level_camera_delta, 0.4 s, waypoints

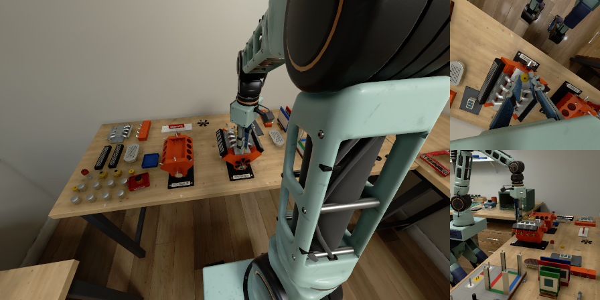R 65 433 451, 0 100 -1, -56 -1 -83, 20. Base. Camera 1392, 0 71 70, 100 0 0

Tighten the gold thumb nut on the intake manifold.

R501501501500549499515 B500500500
